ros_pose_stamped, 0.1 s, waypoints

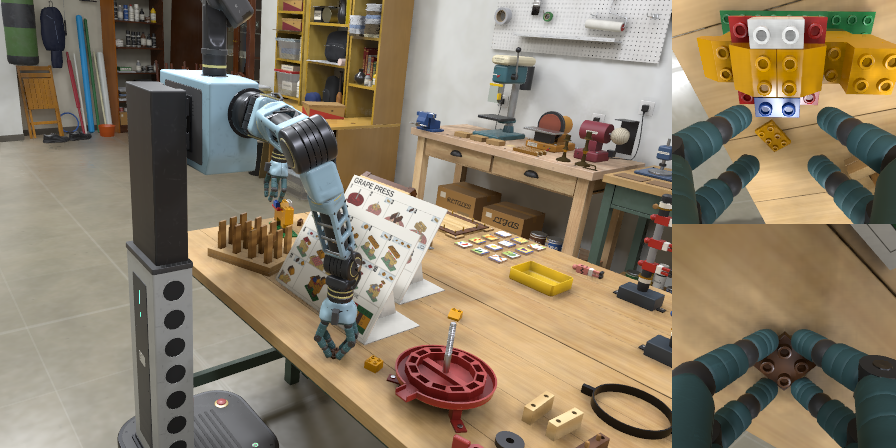R 133 -484 795, 0 0 -100, 67 -74 0, 7, tips 19 -11 132, 19 12 131, -19 12 132, -19 -12 131. L 432 316 913, -11 5 -99, -24 -97 -2, 40, tips 18 28 131, 19 -28 131, -19 -25 130, -19 24 131. Base. Camera -590 -1370 1501, 58 74 -33, 80 -60 7
right_pose: {position: {x: 0.1333, y: -0.4840, z: 0.7954}, orientation: {x: -0.934, y: -0.357, z: -0.001, w: 0.001}}
right_gripper: {position: 0.0073}
right_thumb: {thumb_x: 0.0188, thumb_y: -0.0110, thumb_z: 0.1317}
right_index: {index_x: 0.0186, index_y: 0.0125, index_z: 0.1314}
right_middle: {middle_x: -0.0186, middle_y: 0.0125, middle_z: 0.1315}
right_ring: {ring_x: -0.0186, ring_y: -0.0123, ring_z: 0.1313}
left_pose: {position: {x: 0.4320, y: 0.3159, z: 0.9127}, orientation: {x: -0.991, y: 0.119, z: 0.059, w: 0.016}}
left_gripper: {position: 0.0400}
left_thumb: {thumb_x: 0.0180, thumb_y: 0.0283, thumb_z: 0.1311}
left_index: {index_x: 0.0186, index_y: -0.0280, index_z: 0.1313}
left_middle: {middle_x: -0.0186, middle_y: -0.0246, middle_z: 0.1302}
left_ring: {ring_x: -0.0186, ring_y: 0.0245, ring_z: 0.1306}
base: {forward: 0.0000, left: 0.0000, turn_left: 0.000}

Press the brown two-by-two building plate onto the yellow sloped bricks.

right_pose: {position: {x: 0.1349, y: -0.4852, z: 0.7934}, orientation: {x: -0.934, y: -0.357, z: 0.000, w: 0.000}}
right_gripper: {position: 0.0000}
right_thumb: {thumb_x: 0.0188, thumb_y: -0.0053, thumb_z: 0.1290}
right_index: {index_x: 0.0186, index_y: 0.0039, index_z: 0.1276}
right_middle: {middle_x: -0.0186, middle_y: 0.0036, middle_z: 0.1278}
right_ring: {ring_x: -0.0186, ring_y: -0.0037, ring_z: 0.1275}
left_pose: {position: {x: 0.4492, y: 0.2720, z: 0.9327}, orientation: {x: -0.904, y: 0.425, z: 0.044, w: 0.027}}
left_gripper: {position: 0.0384}
left_thumb: {thumb_x: 0.0180, thumb_y: 0.0278, thumb_z: 0.1313}
left_index: {index_x: 0.0186, index_y: -0.0272, index_z: 0.1315}
left_middle: {middle_x: -0.0186, middle_y: -0.0265, middle_z: 0.1309}
left_ring: {ring_x: -0.0186, ring_y: 0.0272, ring_z: 0.1314}
base: {forward: -0.0005, left: -0.0003, turn_left: 0.000}
